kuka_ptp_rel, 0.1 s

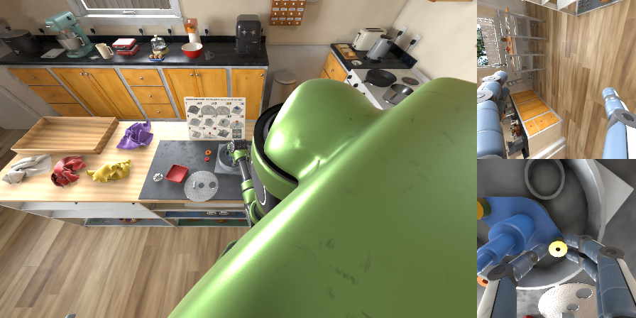R joints 40 -1 98 12 -58 161, 433 -492 72, 0 0 -100, -91 41 0, 23, tips 0 -21 146, 12 19 147, -12 20 147. L joints 30 -17 140 0 -107 0, 408 408 266, 71 41 -57, -49 -28 -82, 126, tips 0 75 145, 12 -74 147, -12 -74 147. Torso joints 768. Base. Head -54 56. Camera 74 -58 922, 33 -45 -83, -81 -59 0

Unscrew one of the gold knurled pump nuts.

R: PTP_REL {A1 0.10, A2 0.04, A3 -0.03, A4 0.57, A5 -0.22, A6 -0.96}
R: GRIP(13.3)
R: SET_thumb({thumb_x 0.0, thumb_y 3.6, thumb_z -0.2})
R: SET_index({index_x 0.0, index_y -2.9, index_z 0.1})
R: SET_middle({middle_x 0.0, middle_y -2.2, middle_z 0.0})
